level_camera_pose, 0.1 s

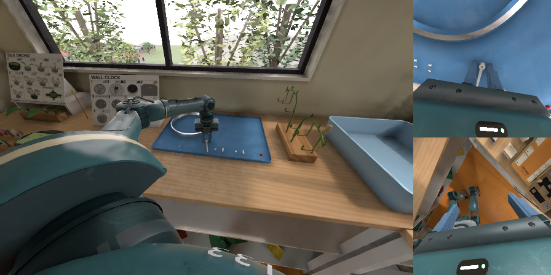R 447 86 -81, 0 100 0, 71 0 -71, 110. L 0 474 581, 0 100 0, 100 0 4, 22. Base. Head 45 38. Camera 490, 0 62 79, 100 0 0
R612522230500600500571500429110 L500618395500600500600500504022 B500500500 E500500

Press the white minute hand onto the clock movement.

R612521230 L500618395501600500600499504022
